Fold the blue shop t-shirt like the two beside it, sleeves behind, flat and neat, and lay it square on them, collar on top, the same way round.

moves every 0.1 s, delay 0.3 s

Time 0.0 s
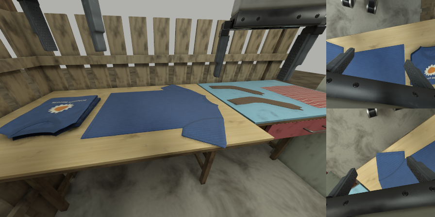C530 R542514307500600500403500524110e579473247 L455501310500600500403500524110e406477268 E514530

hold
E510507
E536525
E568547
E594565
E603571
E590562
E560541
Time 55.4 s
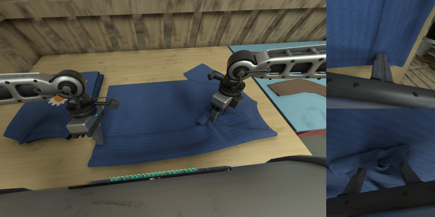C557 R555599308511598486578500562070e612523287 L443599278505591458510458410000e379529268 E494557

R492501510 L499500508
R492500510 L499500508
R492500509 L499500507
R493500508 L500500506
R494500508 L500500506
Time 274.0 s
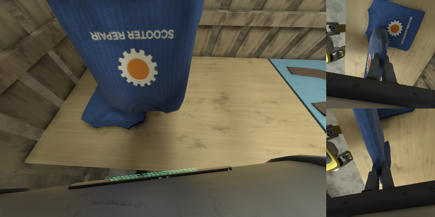C557 R507512320501600500504500600008e571479296 L452512322500600500505500600008e404479273 E494557

hold
hold
hold
hold
hold
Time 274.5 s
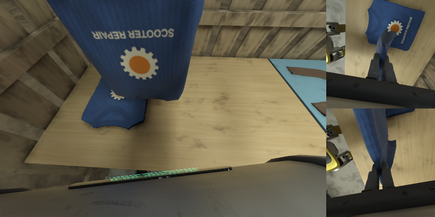C557 R507512320501600500504500600008e571479296 L452512322500600500505500600008e404479273 E494557

hold
hold
hold
hold
hold
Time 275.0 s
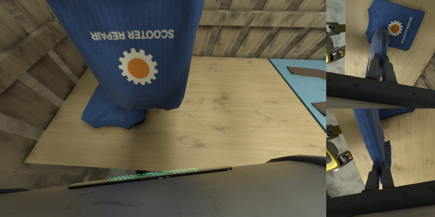C557 R507512320501600500504500600008e571479296 L452512322500600500505500600008e404479273 E494557

hold
hold
hold
hold
hold
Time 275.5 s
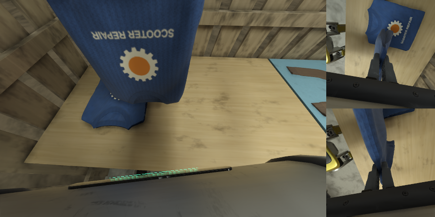C557 R507512320501600500504500600008e571479296 L452512322500600500505500600008e404479273 E494557

hold
hold
hold
hold
hold
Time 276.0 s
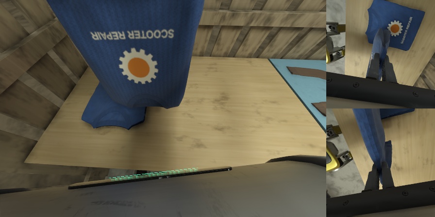C557 R507512320501600500504500600008e571479296 L452512322500600500505500600008e404479273 E494557

hold
hold
hold
R499500500 L499500500
R497500499 L497500500
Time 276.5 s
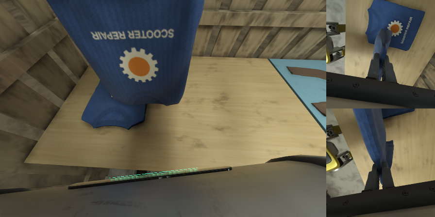C557 R507512320501600500504500600008e571479296 L452512322500600500505500600008e404479273 E494557

R495500499499500500500 L495500499499500500500
R494500499 L494500498
R493500498499500500500 L492500499499500501500
R491499498 L491499498499501501500
R489500498498501500500 L489499497498501501500
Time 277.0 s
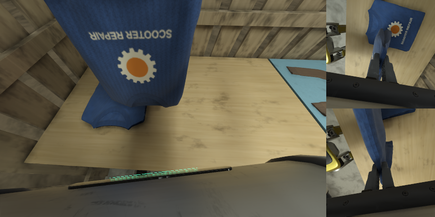C557 R505512320501600499504501600008e570479297 L450512322501600499504501600008e403480272 E494557

R488500497 L488500497e496498494
R487500496498500501500 L487500498498500501500e497495491
R486500495498500501500 L486499496498500501500e497496492
R486500496498500500500 L485499496498500501500e496497492
R484500495498500500500 L484500495497500501500e496496491
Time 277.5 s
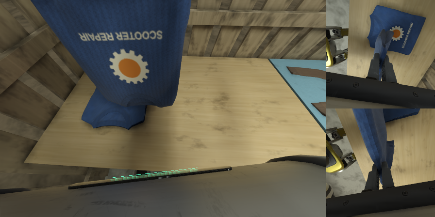C557 R499512318500600496505504600008e564479298 L444512320499600496505504600008e401479270 E494557

R484500494497500501500 L484500495497500501500e496497492
R484501494497500501500 L484500494497500501500
R483501494497501500500 L484500494497501501500
R483501493497501500500 L483500494497501501500
R484500493497500500500 L483500493497500501500
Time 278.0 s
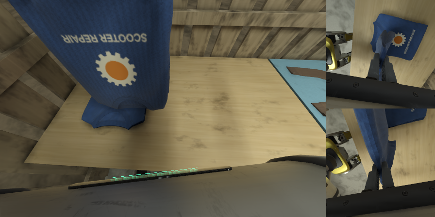C557 R491512315499600491504509600008e557479299 L436512318497600491504509599008e398478266 E494557

R484500492497500501500 L484500493497500502500
R484501492497500501500 L484500492497500502500
R484502492497500500500 L484501491497500501500
R485502491497500500500 L485502491497500501500e494501492
R485502490497500500500 L486502491497500502500e497497490
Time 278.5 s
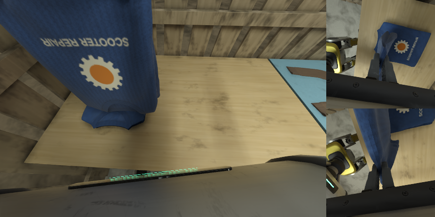C557 R482512311499599486505514599008e549479299 L427512314495599486505515599008e395480263 E494557

R487502491497500500500 L487501491497500502500e498496490
R487502491497500500500 L487502491497500501500e498496490
R487503491497500501500 L488503491497500501500e497497490
R489503491497500501500 L489503491497500501500e498497491
R491502492 L490502492497500501500e498498492
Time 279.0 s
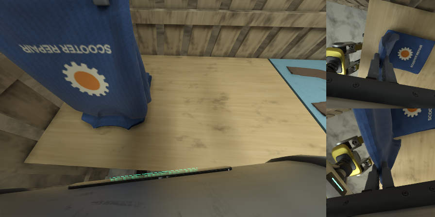C557 R474514306499598480505520598008e541480299 L419513309493598480504520598008e392479258 E494557

R491502493498500500500 L491502493498500501500e498498493
R491502493498500500500 L492502493498500501500e498498493
R493502494498500500500 L493502494e499499494
R495501495 L495501495499500501500e499499495
R496501496499501500500 L496501496499500501500e500499496
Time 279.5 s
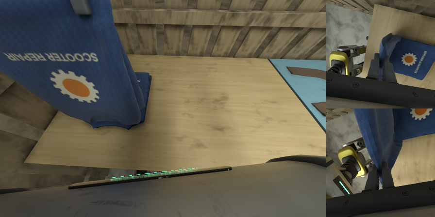C557 R469515302499597476505524597008e538481298 L414515305491597477503524597008e391478254 E494557

R497501497 L497501497e500499498
R497500498499500500500 L498501498499500500500e500499499
L499500499
R500500500
hold
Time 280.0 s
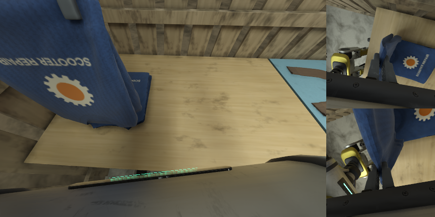C557 R466516300499597474505526597008e535482298 L412516303490596475503526597008e390478251 E494557

hold
hold
hold
hold
hold
hold
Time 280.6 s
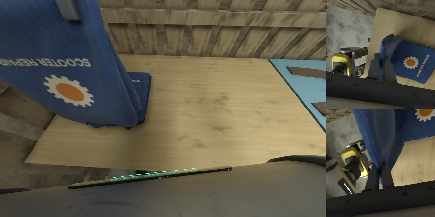C557 R466516300499597474505526596008e535482298 L412516303490596475503526597008e390478251 E494557

R500500499 L500500499
R500500498
R500500497 L499500497
R500501497 L499501496
R499502496501500500500 L500502496
R499502495 L500502496501500500500
R500502495 L499502495
R500503495501500500500 L499503494501501500500e493507496
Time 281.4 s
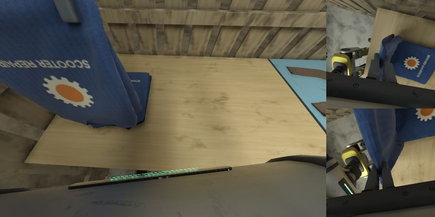C557 R466516299499597475505525597008e535482298 L411516301490596475503526597008e390478250 E494557

R500505495 L500504495e492509497
R499505495501500500500 L499505495501500500500e493508497
R499506496 L499506496e494506497
R500506497501500500500 L500506497
R501507498 L500507498500500500500
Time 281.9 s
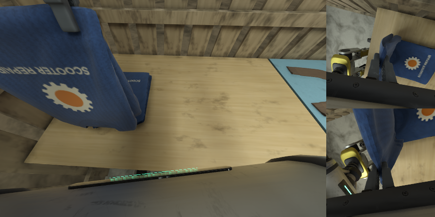C557 R466518296499597477505523597008e536481298 L411518299490597477503523597008e386481248 E494557

R500508498 L500508498e494508500
R500509498 L500509498e493510501
R500509499 L500509498e494509501
R500509499 L500509499
R500509499 L500509499
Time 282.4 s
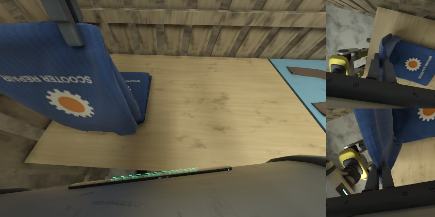C557 R466523294499597478505522597008e537482299 L411523297490597477503523597008e383485247 E494557

R500509499 L500509499
R500508499 L500508500
R500507500 L500507500
R500506500 L500506500
R500504500 L500504500
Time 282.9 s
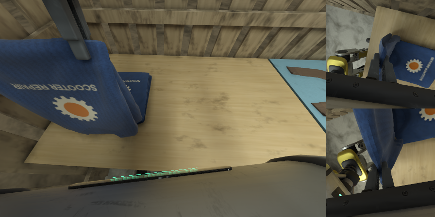C557 R466528294499597477505523597008e538484300 L411527297490597477503523597008e381488248 E494557

R500503500 L500503500
hold
hold
hold
hold
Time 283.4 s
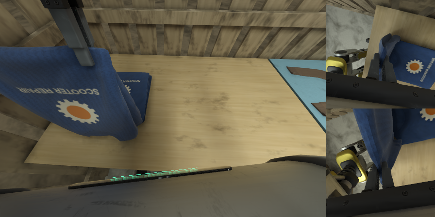C557 R466530294499597478505523597008e538484301 L411530297490597477503523597008e381489248 E494557

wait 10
R500501500 L500501500
R500502500 L500502500
R500503501 L500504501
R500504502 L500505501
R501506502e501499499 L500506502
